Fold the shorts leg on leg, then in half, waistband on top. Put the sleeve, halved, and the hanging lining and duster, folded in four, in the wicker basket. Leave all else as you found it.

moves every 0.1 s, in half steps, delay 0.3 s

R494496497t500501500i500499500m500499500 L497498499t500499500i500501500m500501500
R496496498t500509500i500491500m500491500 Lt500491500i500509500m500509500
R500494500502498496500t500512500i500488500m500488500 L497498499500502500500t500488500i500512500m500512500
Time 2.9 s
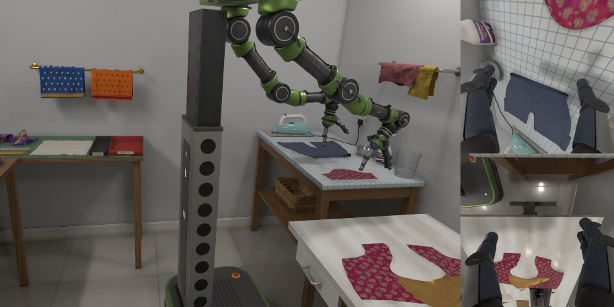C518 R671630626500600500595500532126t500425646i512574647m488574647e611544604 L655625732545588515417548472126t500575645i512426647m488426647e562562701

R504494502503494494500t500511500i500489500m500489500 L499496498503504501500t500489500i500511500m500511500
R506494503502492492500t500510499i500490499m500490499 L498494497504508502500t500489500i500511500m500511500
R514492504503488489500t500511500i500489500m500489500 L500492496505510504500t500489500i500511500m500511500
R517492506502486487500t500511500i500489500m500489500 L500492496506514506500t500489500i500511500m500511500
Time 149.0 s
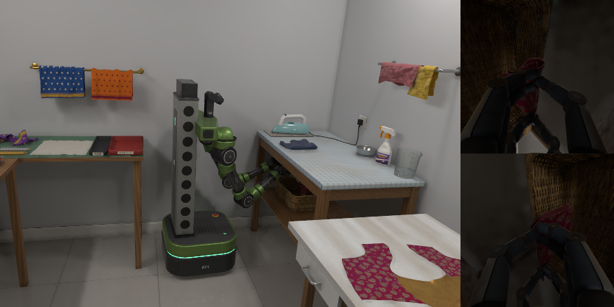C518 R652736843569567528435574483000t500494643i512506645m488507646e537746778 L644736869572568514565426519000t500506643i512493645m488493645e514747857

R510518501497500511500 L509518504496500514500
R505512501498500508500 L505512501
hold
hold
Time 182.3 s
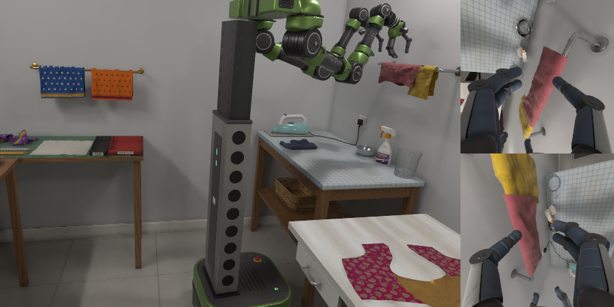C518 R717504714535593508408536482050t500466645i512533647m488532647e640524673 L706504764535593509584465542049t500534646i512467647m488468647e624527741

R544516509499496510500 L547516510499502510500
R539520508499496510500 L539520508499502510500
R531520505500498507500 L531522505
R525522504499498505500 L524520502499500505500
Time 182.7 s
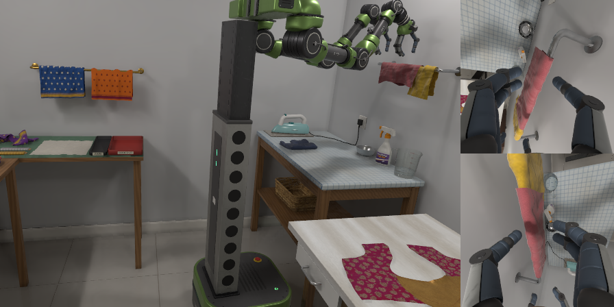C518 R727504718527596506406527480050t500466645i512533647m488532647e644511672 L716504768526596506587474542049t500534646i512467647m488468647e627515743

R519520501 L519518501500500504500
R513516499499498503500 L513516499
R508512498 L508512498499500503500
R505508497501500502500 L503508498
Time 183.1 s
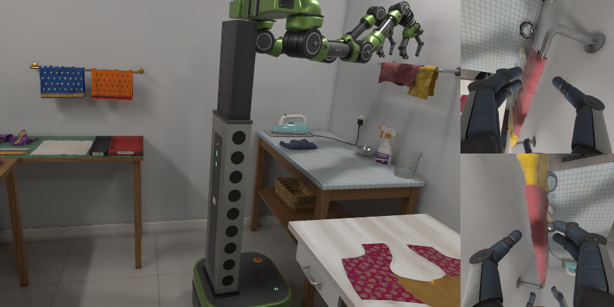C518 R732507719522597505405523479050t500466645i512533647m488532647e645506671 L721507769522597505588478542049t500534646i512467647m488468647e627511743

hold
hold
hold
hold
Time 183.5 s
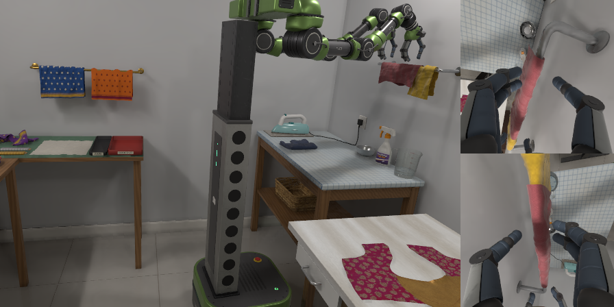C518 R735510720521598505405521478050t500466645i512533647m488532647e645504670 L724510770520598505588480542049t500534646i512467647m488468647e627508743

hold
R494498497
L494498497
R493498495
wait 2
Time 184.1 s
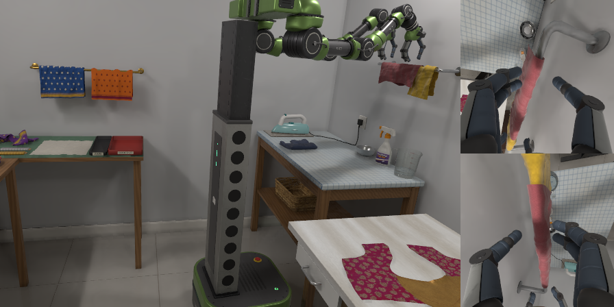C518 R735510720521598505405521478050t500466645i512533647m488532647e645504670 L724510770520598504588480542049t500534646i512467647m488468647e627509743

hold
R496502498t500504500i500496500m500496500 L496500498t500495500i500504500m500504500
R496506498t500503500i500498500m500498500 L496504498t500497499i500502499m500503499
R496512498t500506499i500495499m500495499 L496510498t500493499i500505499m500506499
R496516498t500501500i500499500m500499500 L496516498t500498500i500501500m500502500
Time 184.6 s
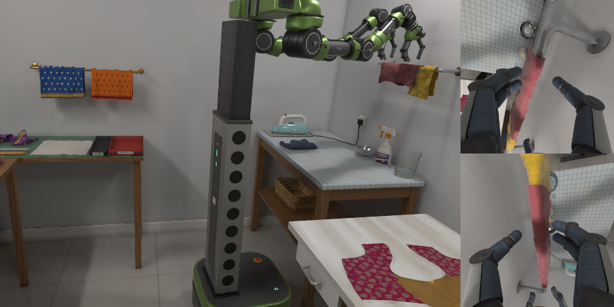C518 R735510719521598505405521478050t500466645i512533647m488532647e645504670 L723510770520598504588480542049t500534646i512467647m488468647e627509743

R498520497t500504499i500496499m500496499 L498520497t500496500i500503500m500503500
R498522497t500500501i500499500m500499500 L499522498t500501500i500501500m500499500
R498522497t500503500i500498500m500498500 L499524498t500501500i500501500
R496524498t500499501i500500501m500500501 L496524498m500499500
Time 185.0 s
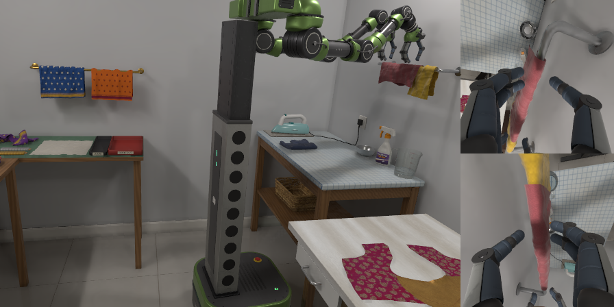C518 R735513720521598505405521478041t500471645i512529646m488529646e645507670 L723513770520598504588480542039t500528645i512471646m488472647e627511743

R496524498 L496524498
R496524498t500499500 L496524498
R498524497 L497522499
R498522497 L498522497
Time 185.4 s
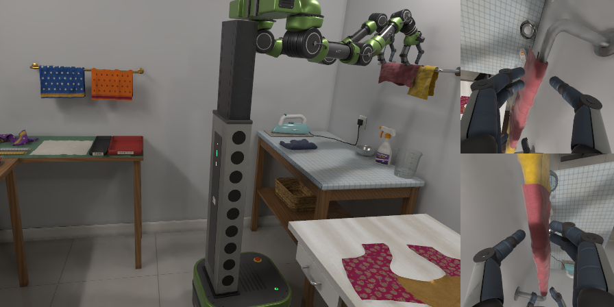C518 R735517720521598505405521478039t500471646i512528647m488528647e645510670 L724517770520598504588480542040t500529645i512472646m488472646e627515743

R498516497 L498518497
R498510497 L498512497
R496506498
R496502498
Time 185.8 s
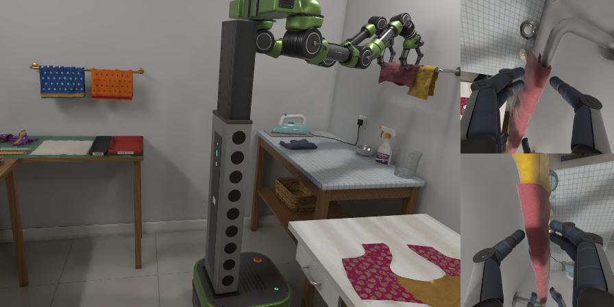C518 R735521720521598505405521478040t500471645i512528647m488528647e645513670 L724521770520598504588480542040t500529645i512472646m488472646e626518743

hold
hold
hold
hold
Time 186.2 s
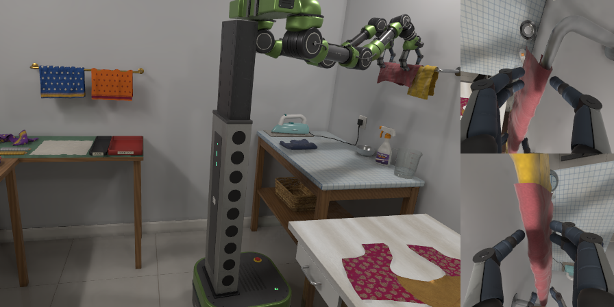C518 R735522720521598505405521478040t500471645i512528647m488528647e645514670 L724522770520598504588480542040t500529645i512472646m488472646e626518743

Rt500505500i500494500m500494500 Lt500496500i500504500m500505500
hold
Rt500505500i500494500m500494500 Lt500496500i500504500m500505500
Rt500505500i500494500m500494500 Lt500496500i500504500m500505500
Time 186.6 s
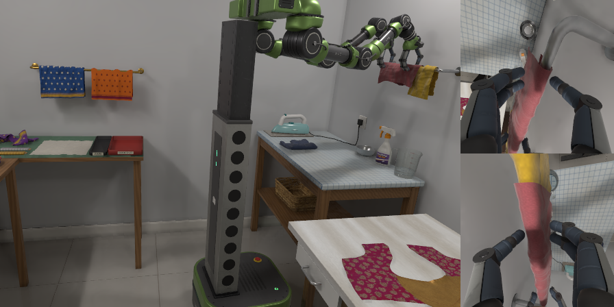C518 R735522720521598505405521478038t500472645i512527647m488527647e645514670 L724522770520598504588480542039t500528645i512473646m488473646e626518743

Rt500505500i500494500m500494500 Lt500496500i500504500m500505500
Rt500505500i500494500m500494500 Lt500496500i500504500m500505500
Rt500505500i500494500m500494500 Lt500496500i500504500m500505500
Rt500506500i500494500m500494500 Lt500496500i500504500m500505500
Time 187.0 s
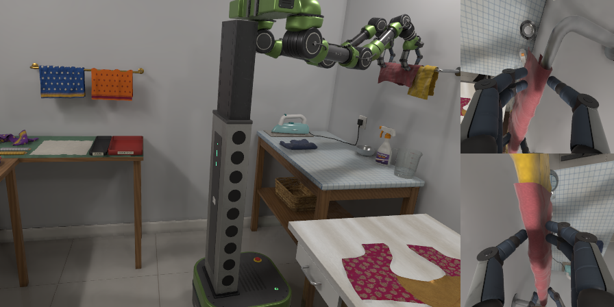C518 R735522720521598505405521478024t500478645i512519647m488519647e645514670 L724522770520598504588480542027t500523645i512478646m488479646e626518743

Rt500506500i500494500m500494500 Lt500496500i500504500m500505500
Rt500501499i500494499m500494499 Lt500495500i500504500m500505500
Ri500494500m500494500 Lt500495500i500504500m500505500
Ri500494499m500493499 Lt500499500i500504501m500506500
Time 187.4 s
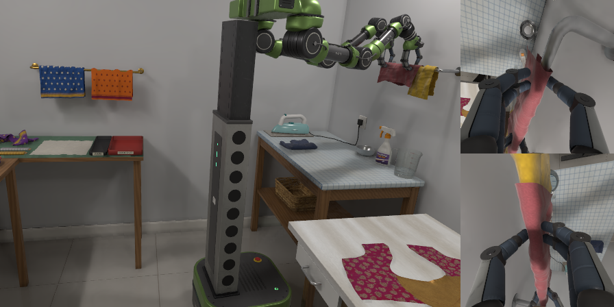C518 R736522720521598505405521478015t500481647i512513647m488512647e645514670 L724522770520598504588480542019t500519645i512482646m488484647e626518743

Ri500494499m500493499 Li500504500m500507499
Ri500493499m500492499 Li500505500m500508499
Rt500502499i500493499m500492499 Li500505500m500508499
Ri500492499m500491499 Li500505500m500509499
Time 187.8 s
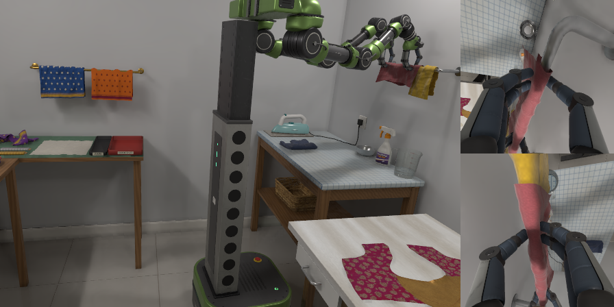C518 R735522720520598505405521478014t500479646i512510648m488510648e645514670 L724522770520598504588480542017t500520647i512486647m488486648e626518743

Rt500503499i500495498m500494497 Li500505500m500504498
Rt500507498i500493497m500492496 Li500506500
Rt500511496i500490495m500489494 Li500506500
Rt500512496i500489495m500488495 Li500508499
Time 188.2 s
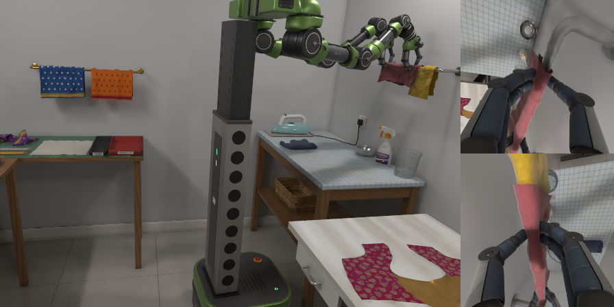C518 R735522720520598505405521478013t500477646i512508649m488507649e645514670 L724522770520598504589480542015t500521647i512491647m488488649e626518743

Lt500495499i500505498m500506498
Lt500492497i500507496m500509497
Lt500488496i500510495m500511496
Lm500512496
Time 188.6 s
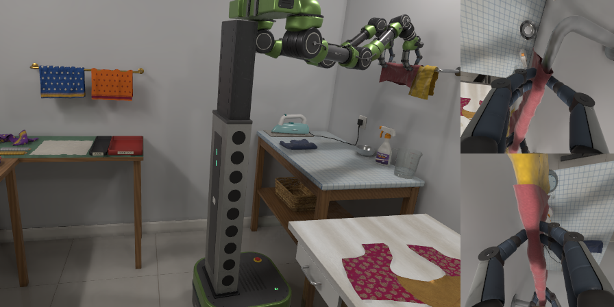C518 R735522720520598505405521478012t500479646i512508648m488508649e645514670 L724522770520598504588480542015t500521647i512492649m488487648e626518743

hold
hold
hold
hold
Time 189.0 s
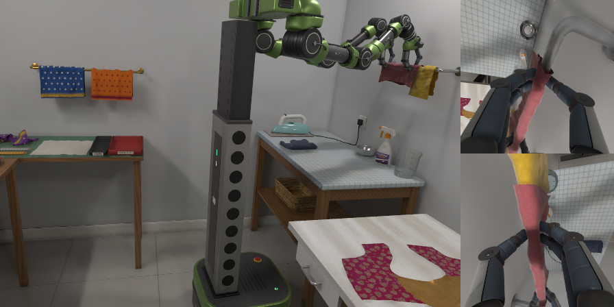C518 R735522720520598505405521478012t500479645i512508648m488508649e645514670 L724522770520598504589480542013t500520646i512491648m488488648e626518743

L497496499
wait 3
R499494498 L497494499
R499492498 L499492498
R499490498 L499490498
R499488498 L499488498t500489496
R501486497 L499486498
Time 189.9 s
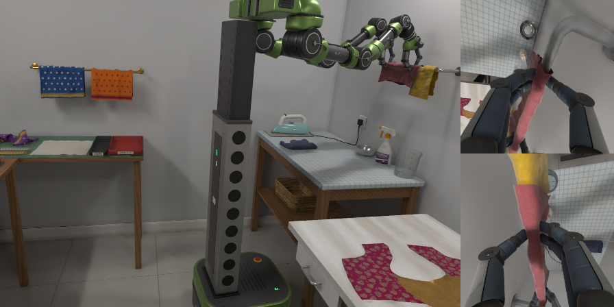C518 R735522720520598505405521478012t500479645i512508648m488508649e645514670 L724522770520598504589480542013t500520646i512491648m488488648e626518743

L499486498m500512495
R501484497 L499484498
R499482498 L499482498
R499480498
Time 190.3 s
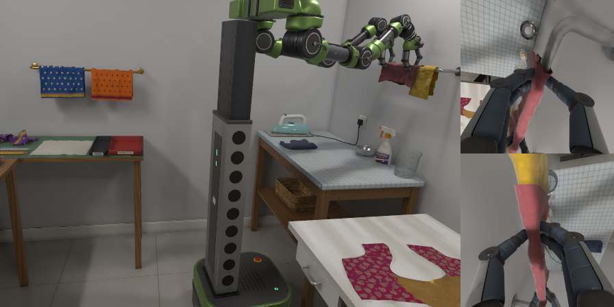C518 R735522720520598504404520478012t500479645i512509648m488508649e645513670 L724522770520598504589480542013t500519646i512490649m488487649e626517743

R499480498 L498480497
R499478498 L496478498i500513494
R499476498 L498476497
hold
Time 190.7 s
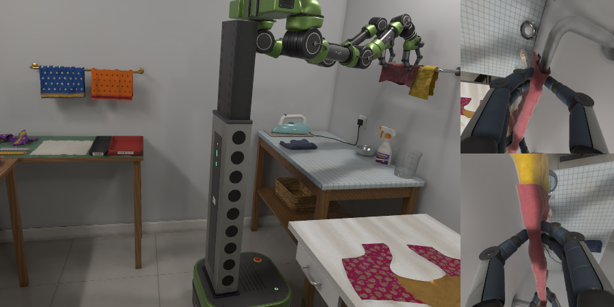C518 R735521720519598504404520478013t500480645i512511649m488510650e645512670 L724521770519598504589481542014t500518645i512489649m488485649e626516743

R498476497 L496476498
R496476498m500484493 L496476498
R496474498 L496476498
R496474498 L498476497501500497500
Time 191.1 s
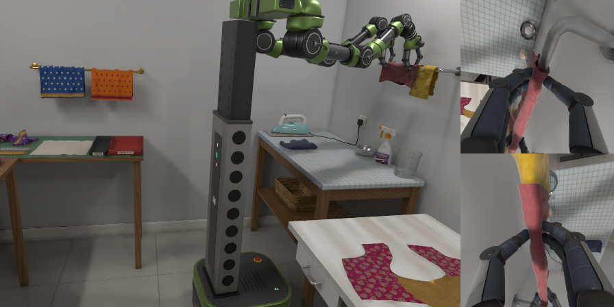C518 R736521720519598504404520478014t500482645i512512650m488512650e645512670 L725521770519598504589481542014t500516645i512487650m488483650e626516743

R498474497 L498478497
R498476497
L502492496t500498499i500512495
R508502498t500501500i500494497 L506504499t500499500
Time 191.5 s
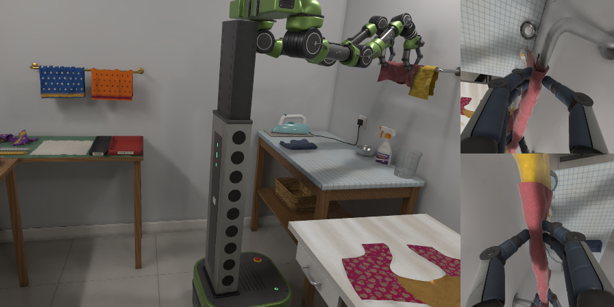C518 R735520720520598504405520478014t500482645i512513650m488513651e645511670 L724519770519598504589480542013t500514644i512487650m488483650e627514743

R505502497t500502500i500496498 L504500500t500498500i500504499
R502500496 Li500504499
L496498498
R495496496 Lt500497499i500504499
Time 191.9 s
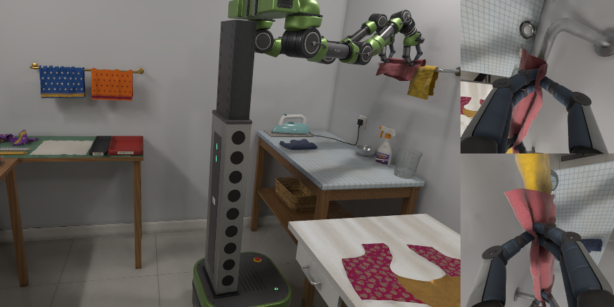C518 R736517720521598505405521478000t500487643i512501645m488500645e645508670 L725516770520598505589479542000t500511643i512498645m488497645e627513743

Ri500496499 L494496497
R495494496 L495494499t500496499
R495494496t500504499 Lm500503499
R495492496m500495498 L496494498
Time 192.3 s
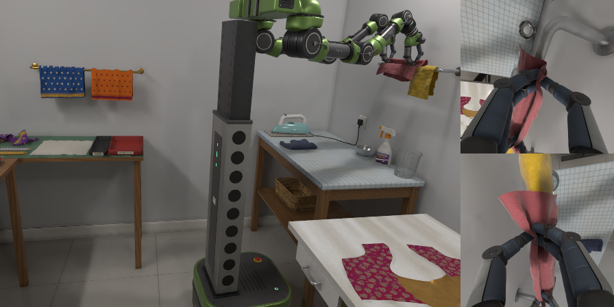C518 R736517720521598505405521478000t500487643i512501645m488500645e645508670 L725516770520598505589480542000t500512643i512499645m488497645e627513743

L496494498i500505498
R496492498i500496498 L496492498m500504499
R496492498 L495490499
R496490498 L495488499t500496498
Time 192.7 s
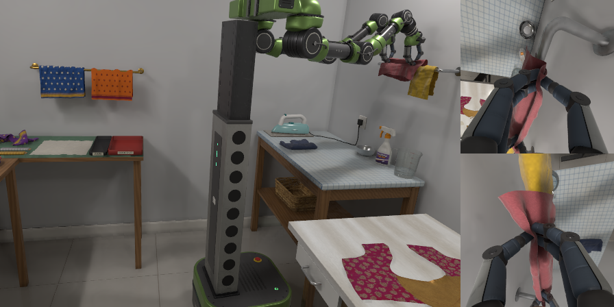C518 R736516720521598505405521478000t500487644i512500645m488500645e645508670 L725516770520598505589480542000t500511644i512499646m488497645e627512743

R495488496 L496488498
R495486496 L496486498
R495486496 L496488498t500495499
L496490498
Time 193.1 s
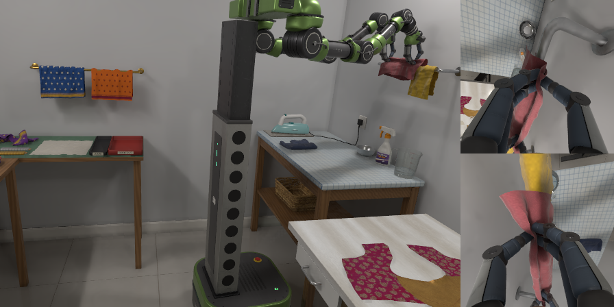C518 R736515720521598505405521478000t500487644i512500645m488499645e645507670 L725515770520598505589480542000t500511644i512499646m488498645e627512743

hold
Lt500495498i500506498
Lm500504499
hold
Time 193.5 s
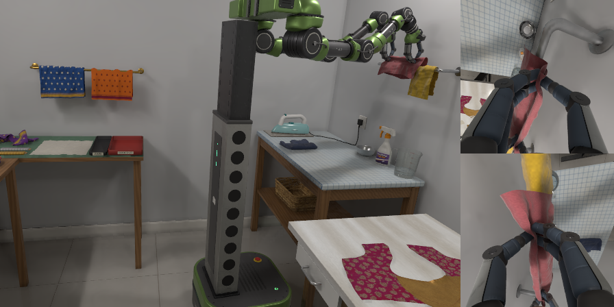C518 R736513720521598505405521478000t500487644i512500645m488499645e645505670 L725513770520598505589480542000t500511644i512499646m488498645e627510743

Lm500504498
Lt500494498m500504498
Li500506497
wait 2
R497496495 L496496498
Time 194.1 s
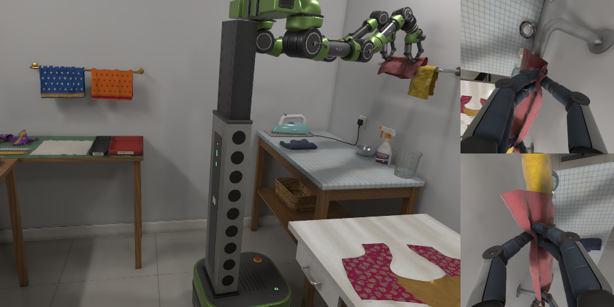C518 R736513720521598505405521478000t500487644i512500645m488499645e645505670 L725513770520598505589480542000t500511644i512499646m488498645e627510743

R497492495 L496494498
R495486496501500497500 L495486499501500497500
R495482496 L495480499501500495500
R494474497501500495500 L495472499500500493500
R495468496500500493500 L495468499500498493500
R494460497501500490500 L495460499502498492500
R494456497503500489500 L495456499503498489500
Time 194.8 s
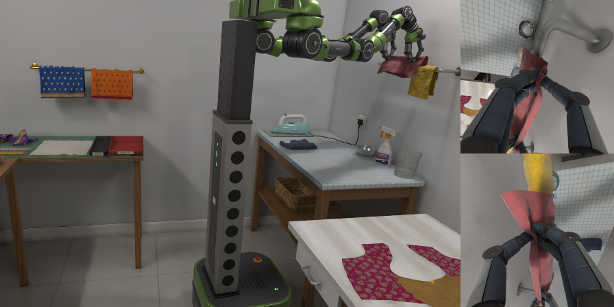C518 R736511720521598505405522478000t500487644i512500645m488499645e645505670 L725511770522597505588478542000t500511644i512499646m488498645e627510743

R494450497503500489500 L493450500503498489500
R494446497502500487500 L493446500502498487500
R492444498504500486500 L491442500502498487500
R492442498503500485500 L491444500504500486500
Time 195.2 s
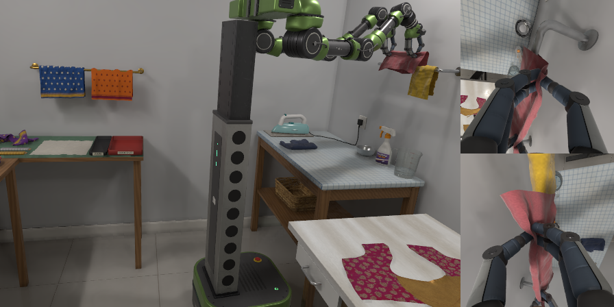C518 R736505720527596506406527478000t500487644i512500645m488499645e645504671 L725505770527596506587473542000t500511644i512499646m488498645e627508743

R490446499503500485500 L489446501504500486500
R490452499503500485500 L488452500504500486500
R488460500504500486500 L488460500504500486500
R488468500502500487500 L488468500502500487500
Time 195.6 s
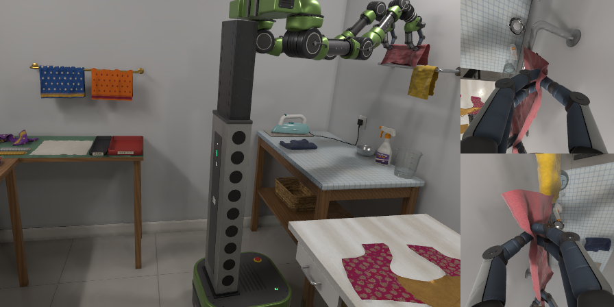C518 R735496720534594508409535479000t500487644i512500645m488499645e644503672 L724496770534594508584466542000t500511644i512499646m488498645e627507743

R487478501503500489500 L488478502502500487500
R486486499503500489500 L485486502502500487500
R477494499503500489500 L475494500502500487500
R466498497503500489500 L462498498503500489500
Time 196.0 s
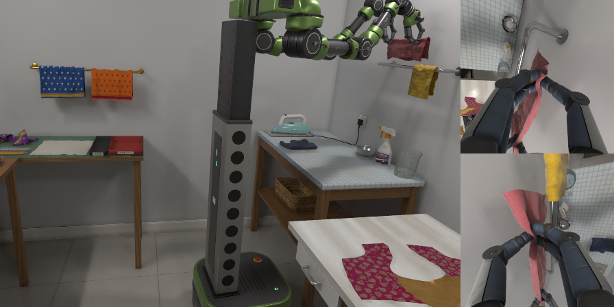C518 R734489721541591509412542479000t500487644i512500645m488499645e643504673 L723489771541591509581459542000t500511644i512499646m488498645e627508744

R450500497500500488500 L445500497501500490500
R435502496500500488500 L430502494501500490500
R424504495500500488500 L415504493501500490500
R418506494501498490500 L405506492501500490500
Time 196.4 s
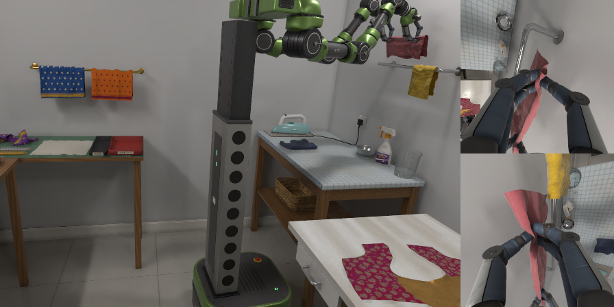C518 R730488721547588511415548480000t500487644i512500645m488499645e641512675 L719488771547588511578453541000t500511644i512499646m488498645e626516744

R416508495500498491500 L402506494500498491500
R419508495499498494500 L405508494500498493500
R427510500498498497500 L413510497
R435512503 L419512500499498498500
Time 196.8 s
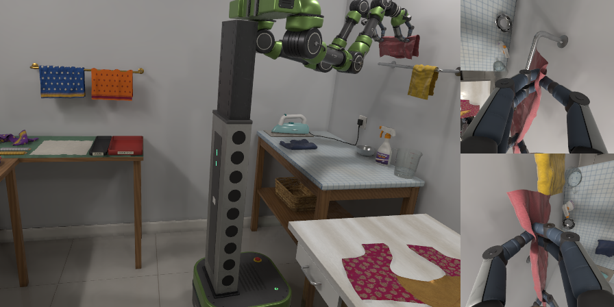C518 R719489721553584512418554480000t500487644i512500645m488499645e636523678 L706489770553584511575448541000t500511644i512499646m488498645e623528746

R442518508497496499500 L427516505
R447526512496496500500 L429524508498496501500
R448536518496494500500 L429536513498496504500
R450546522494494501500 L428548516498494504500
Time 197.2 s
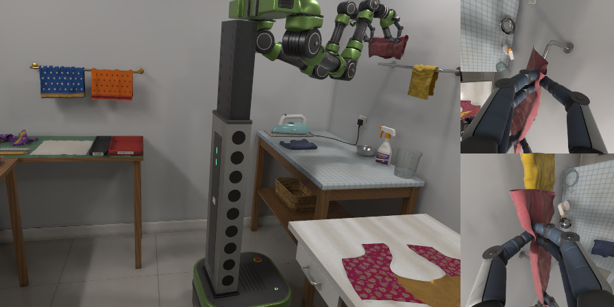C518 R708490721555583512420556479000t500487644i512500645m488499645e632529680 L693490770555582512573445541000t500511644i512499646m488498645e621534747

R450558526494492501500 L427560517498492504500
R451568528494492501500 L426568519498492504500
R452578532494490501500 L426576519496490505500
R454584533492490502500 L425582522496490505500
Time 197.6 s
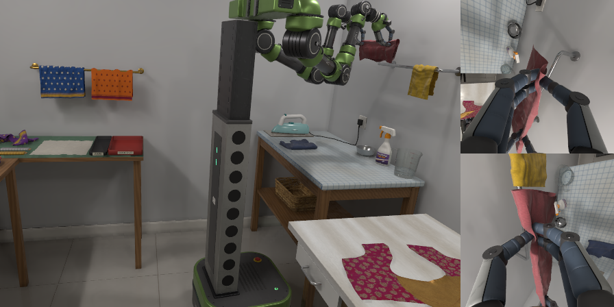C518 R698497725554583511421555474000t500487644i512500645m488499645e625537682 L680497773554583513572446544000t500511644i512499646m488498645e615544750

R455590535492488502500 L427590521496490505500
R458596535492488502500 L429594520496488505500
R459600537492488502500 L430600519496488505500
R463604535492488502500 L435602519496488505500
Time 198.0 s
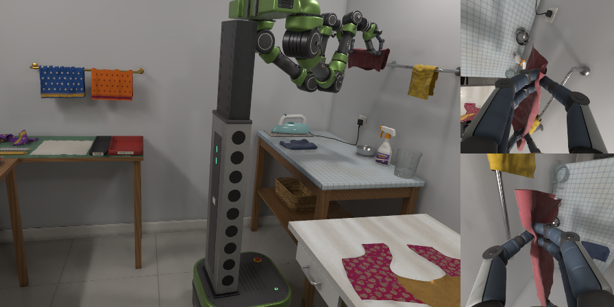C518 R691510730553584511422554467000t500487644i512500645m488499645e618547682 L668510776552584514570449549000t500511644i512499646m488498645e606557752

R466604533494486501500 L438604517496488505500
R470606533493486500500 L442604515496488505500
R476604530493486500500 L447604512496486505500
R479604528493488500500 L453602511496486505500
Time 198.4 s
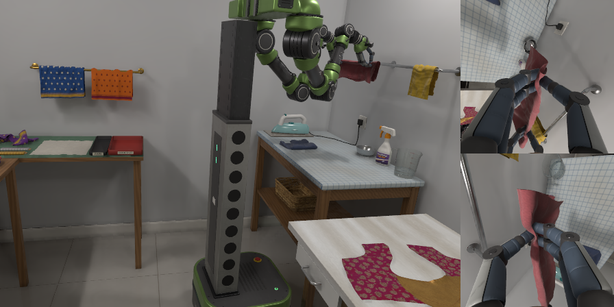C518 R684527737551585511424551459000t500487644i512500645m488499645e611558679 L657527780549586515568451555000t500511644i512499646m488498645e593572750

R483600523496488500500 L460598507496488505500
R489596520496488500500 L467594503496488505500
R496592516496488498500 L476590498498488504500
R501586511498488497500 L481586495497488502500
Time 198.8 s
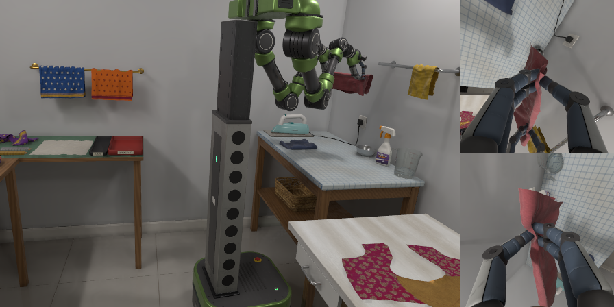C518 R680545743551585511428549452000t500487644i512500645m488499645e605567674 L648545783546587516565455561000t500511644i512499646m488498645e578583744

R505582509498490497500 L486582492498490501500
R506580506499490498500 L488580491498490501500
R506580506499490498500 L490578490498490501500
R506580506499490498500 L490578490498490501500
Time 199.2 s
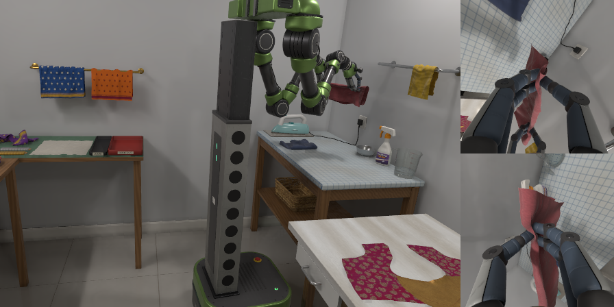C518 R680561746551585512432549446000t500487644i512500645m488499645e601573669 L644560783543589517561457567000t500511644i512499646m488498645e565590737

R506580506499490498500 L490578490498490501500
R506578506499490498500 L490578490498490501500
R506578506499490498500 L492578491498490501500
R506578506500492496500 L492578491498490501500
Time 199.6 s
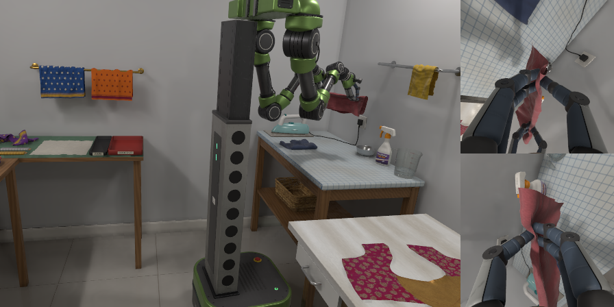C518 R681574748551585514436549441000t500487644i512500645m488499645e599577664 L643574782541589518558459571000t500511644i512499646m488498645e555594731

R506578506500492496500 L492578491498492501500
R506578506501492497500 L492578491498492501500
R506578506499490498500 L491576489498492501500
R506578506499490498500 L493576488498490501500
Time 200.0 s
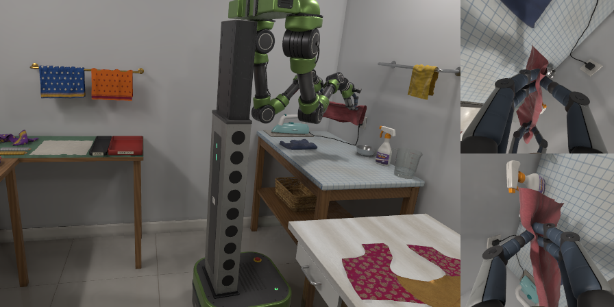C518 R682586749551584516439549438000t500487644i512500645m488499645e598579662 L642586781540590519554460574000t500511644i512499646m488498645e548596727

R506576506499490498500 L494576490498490501500
R505576504501492497500 L495576491498490501500
R505572504501492497500 L495572491500492500500
R505568504501492497500 L495566491500492500500
